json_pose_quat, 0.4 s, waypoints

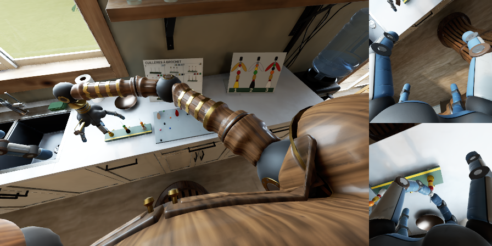R 603 321 110, 0 0 -100, 91 41 0, 10, tips 0 -15 161, 117 0 177, 0 15 161, -116 0 176. L 265 360 484, 0 0 -100, 15 -99 0, 195, tips 0 110 179, 110 0 179, 0 -110 179, -110 0 179. Base. Camera 102 -16 750, 52 -17 -84, -30 -95 0
{"right": {"position": [0.603, 0.321, 0.110], "rotation": [0.001, -0.545, -0.839, 0.001], "gripper": 0.010, "thumb": [0.000, -0.015, 0.161], "index": [0.117, 0.000, 0.177], "middle": [0.000, 0.015, 0.161], "ring": [-0.116, 0.000, 0.176]}, "left": {"position": [0.265, 0.360, 0.484], "rotation": [0.000, 0.997, 0.073, 0.000], "gripper": 0.195, "thumb": [0.000, 0.110, 0.179], "index": [0.110, 0.000, 0.179], "middle": [0.000, -0.110, 0.179], "ring": [-0.110, 0.000, 0.179]}, "base": [0.000, 0.000, 0.000]}

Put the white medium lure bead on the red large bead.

{"right": {"position": [0.603, 0.321, 0.102], "rotation": [0.001, -0.544, -0.839, -0.001], "gripper": 0.000, "thumb": [0.000, -0.012, 0.160], "middle": [0.001, 0.012, 0.159], "ring": [-0.116, 0.000, 0.177]}}
